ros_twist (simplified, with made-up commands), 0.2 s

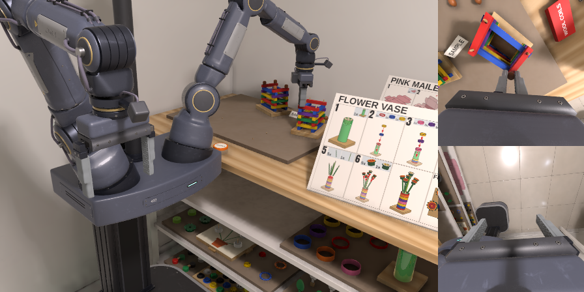R 428 -317 1089, 0 0 -100, 0 -100 0, 110. L 151 635 961, 0 0 -100, 71 -71 0, 15. Base. Camera 1010 -648 1426, -66 64 -39, 70 71 0

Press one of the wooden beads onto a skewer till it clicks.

right_twist: {linear: {x: 0.000, y: 0.000, z: 0.000}, angular: {x: 0.00, y: 0.00, z: 0.00}}
right_gripper: {position: 0.110}
left_twist: {linear: {x: 0.001, y: 0.000, z: 0.003}, angular: {x: 0.00, y: 0.00, z: 0.00}}
left_gripper: {position: 0.000}
cmd_vel: {linear: {x: 0.000, y: 0.000}, angular: {z: 0.00}}
